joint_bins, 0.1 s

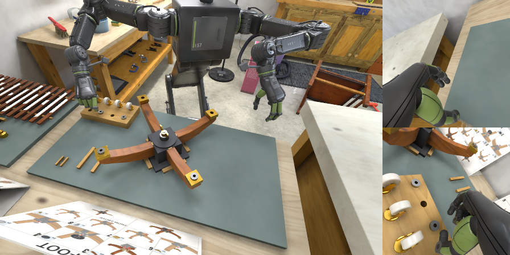R joints 82 129 -106 113 111 -35 -39, 213 -544 840, 1 1 -100, 99 12 1, 19, tips 17 23 106, 17 71 107, 6 43 74, -10 41 66, -21 39 60. L joints 96 32 -95 111 57 -89 95, 500 101 943, 0 0 -100, -97 -26 0, 56, tips 15 -12 125, 24 -82 125, 7 -83 125, -10 -40 66, -21 -39 59. Torso joints 370. Base. Camera 922 -345 1385, -65 24 -72, 28 96 7

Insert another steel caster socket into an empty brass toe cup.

131 127 122 129 121 130 131 52 128 128 128 128 128 128 128 128 128 128 128 128 128 128 128 128 128 128 128 128 128 128 148 128 128 128 128 128 128 128 128 128 128 128 128 128 128 128 129 128 128 128
